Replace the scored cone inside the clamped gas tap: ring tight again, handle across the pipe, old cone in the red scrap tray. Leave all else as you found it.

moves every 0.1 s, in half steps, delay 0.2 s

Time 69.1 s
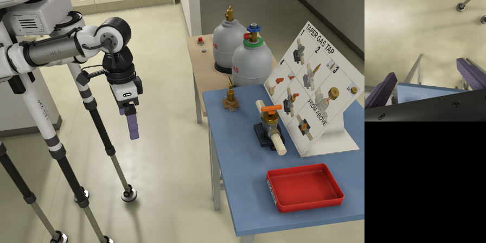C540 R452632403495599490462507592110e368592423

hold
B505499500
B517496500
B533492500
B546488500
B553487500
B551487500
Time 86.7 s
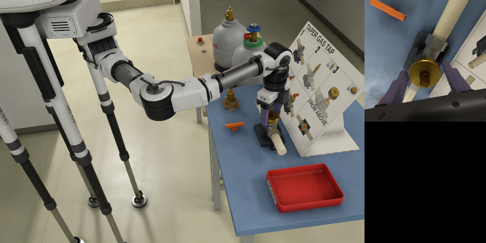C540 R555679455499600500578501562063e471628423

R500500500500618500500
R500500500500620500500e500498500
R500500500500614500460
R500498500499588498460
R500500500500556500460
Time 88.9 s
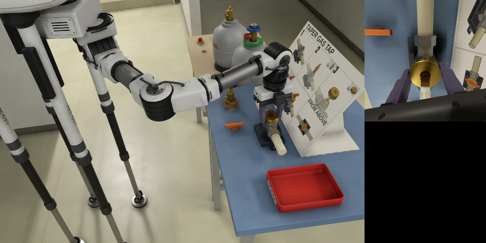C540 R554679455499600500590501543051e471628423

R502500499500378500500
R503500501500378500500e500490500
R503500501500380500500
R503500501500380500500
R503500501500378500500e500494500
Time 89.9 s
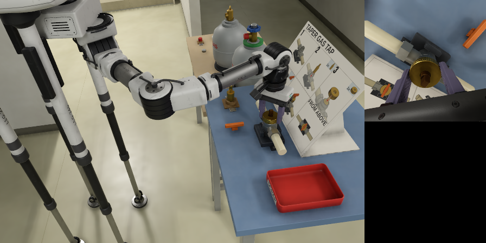C540 R554679454499600500414499552051e471627423

R501500502500378500500e500494500
R501500502500378500500
R501500502500378500500
R501500502500378500500e500496500
R501500502500378500500
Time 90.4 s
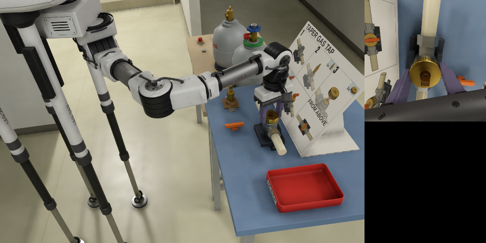C540 R555679454499600500414500449051e470625422

R501500502500378500500
R501500502500384500512e500496500
R500500500500410500500
R500500500500444500500
R500500500499484498500
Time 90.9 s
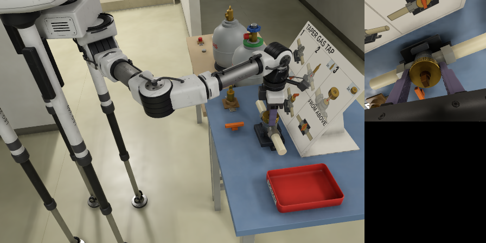C540 R555679454499600501493500400051e471625423

R500500500499520498500
R500500500500564500500
R500500500500598500500e500496500
R500500500500616500500
R500500500500618500500
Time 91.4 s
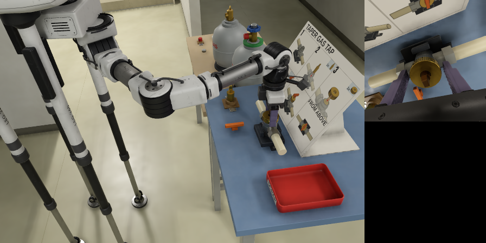C540 R555679455500600500497500400063e470626422

R500500500500620500500e504502502
R500500500500620500500
R500500500500620500500e500496500
R500500500502618499500
R500500500500618500500
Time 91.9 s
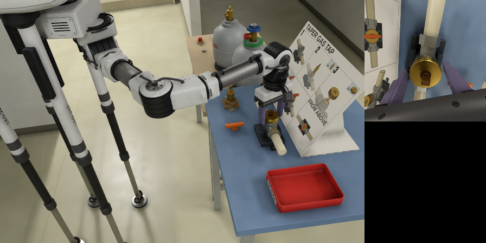C540 R555679455499600500407499462063e471626423

R500500500500620500500e500500500
R500500500500620500500
R499500498500620500500
R500500500502618499500e500504500
R500502500500618500500
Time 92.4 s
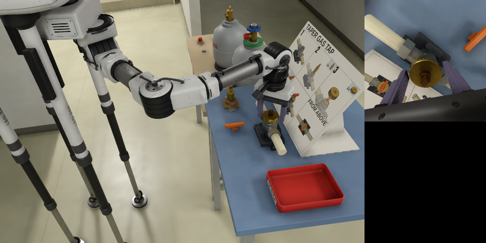C540 R555679454499600500416500554063e471626423

R500500500500620500500e500496500
R500502500500620500500
R502498499500620500500
R500498500502620499500e500504500
R500500500502620499500
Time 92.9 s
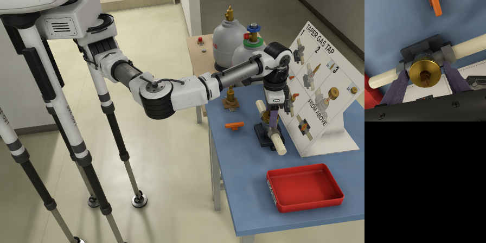C540 R555679454499600500516501599063e471627423

R500500500500618500500e497502499
R501502502500618500500
R500500500500620500500e500504500
R498502501500620500500
R499500498500620500500e496502498
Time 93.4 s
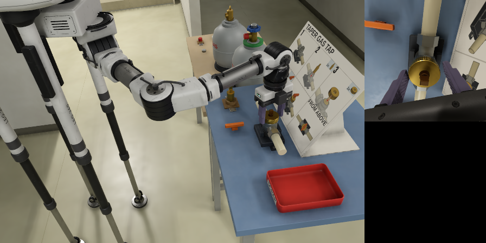C540 R555679455499600500594501534063e471628423

R500500500500618500500
R500500500500614500460e500500500
R501500502500588500460
R500498500500556500460
R500500500500526500500
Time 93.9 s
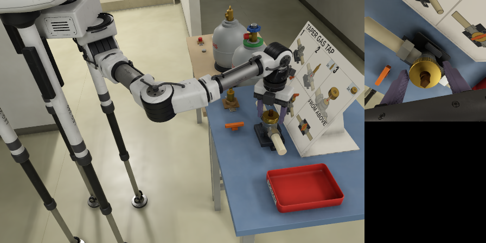C540 R555679455499600500578501437063e471629423

R500500500500510500460
R500500500499502498490
R500500500499500498490
R500500500500500500490
hold
